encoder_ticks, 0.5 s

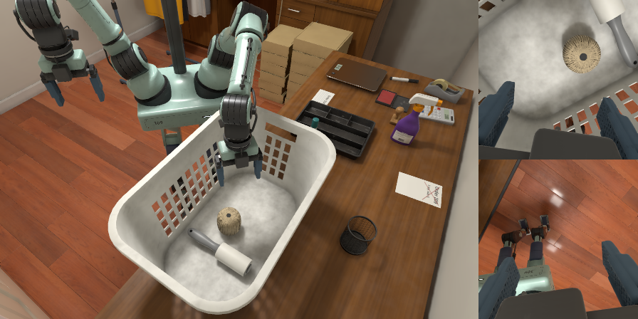R joints -4 -6 1 99 -20 85 6, 298 -266 383, 0 0 -100, 0 -100 0, 94. L joints -10 39 4 72 -27 66 25, 516 124 213, 8 1 -100, 5 -100 -1, 94. Torso joints 334. Camera 1023 20 865, -65 13 -75, 20 98 0
2001,1977,2062,3172,1817,3013,2115,94,1933,2496,2090,2868,1741,2800,2327,94,334

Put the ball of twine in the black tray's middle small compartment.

2001,1977,2062,3172,1817,3014,2115,94,1936,2670,2088,2762,1729,2731,2303,94,334
